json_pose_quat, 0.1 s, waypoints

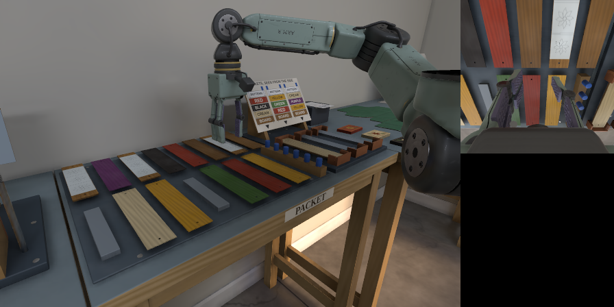R 671 63 72, -1 0 -100, 1 -100 0, 52. Base. Camera 151 440 260, 75 -55 -36, -59 -80 -1
{"arm": {"position": [0.671, 0.063, 0.072], "rotation": [0.002, 1.000, 0.005, -0.003], "gripper": 0.052}, "base": [0.000, 0.000, 0.000]}

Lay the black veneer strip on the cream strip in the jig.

{"arm": {"position": [0.710, 0.128, 0.072], "rotation": [-0.001, 1.000, 0.009, 0.001]}, "base": [0.000, -0.001, 0.000]}
